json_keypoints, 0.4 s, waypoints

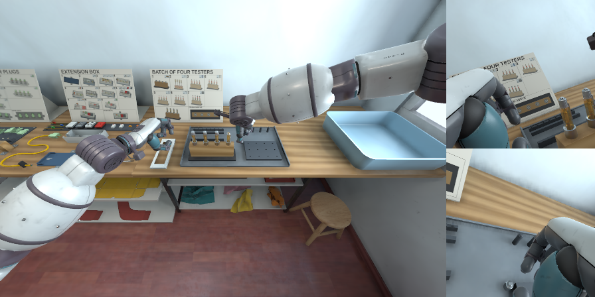R 798 -100 52, 1 0 -100, 87 -50 1, 12, tips 24 35 133, 26 81 135, 9 54 93. L 703 217 134, 45 -39 -80, -85 7 -51, 10, tips 24 -36 133, 26 -80 135, 9 -54 93. Base. Head 0 45. Camera 231 0 545, 71 0 -71, 0 -100 0
{"right": {"points": [797.3, -100.1, 172.5, 784.7, -92.1, 52.4, 812.2, -107.9, 52.6], "thumb": [23.7, 35.5, 133.2], "index": [26.3, 80.8, 135.1], "middle": [8.9, 54.4, 92.8]}, "left": {"points": [648.9, 264.6, 230.2, 689.9, 218.4, 126.1, 715.9, 216.3, 141.8], "thumb": [24.1, -36.5, 133.1], "index": [25.9, -80.2, 135.1], "middle": [8.9, -54.4, 92.8]}, "base": [0.0, 0.0, 0.000], "head": [0.000, 0.786]}

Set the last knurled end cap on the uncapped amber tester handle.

{"right": {"points": [806.2, -99.6, 136.7, 793.6, -91.5, 16.6, 821.2, -107.3, 16.8], "thumb": [23.5, 34.7, 132.7], "index": [26.5, 80.3, 135.6], "middle": [8.9, 54.5, 92.3]}, "left": {"points": [648.9, 264.4, 230.1, 689.8, 218.3, 126.0, 716.0, 216.1, 141.8], "thumb": [24.1, -36.2, 133.4], "index": [25.6, -80.2, 135.0], "middle": [8.9, -54.5, 93.0]}, "base": [0.1, 0.0, 0.000]}
